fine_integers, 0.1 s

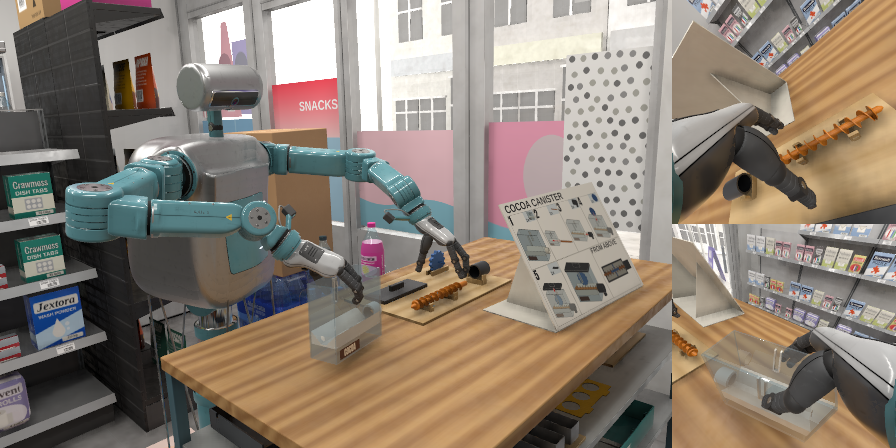R 512 -284 140, 12 51 -85, 98 -22 0, 58, tips 15 11 124, 20 84 125, 4 84 125. L 638 81 81, 0 1 -100, -98 22 0, 96, tips 15 12 123, 21 -106 124, 4 -106 125. Base. Camera 892 -1225 493, -37 91 -21, 93 37 -5
51162,-28386,14005,-21356,-17117,-6040,5787,1468,1131,12439,2045,8399,12536,376,8438,12506,63826,8075,8091,-19640,24463,48,9600,1520,1199,12310,2117,-10566,12424,409,-10620,12530,0,0,0

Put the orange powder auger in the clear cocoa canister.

51167,-28377,14099,-21353,-17105,-6056,4300,1722,4464,11716,2013,6309,12239,417,7149,12304,63796,8086,8135,-19645,24460,39,9600,1520,1197,12310,2117,-10566,12424,409,-10620,12529,-3,0,0
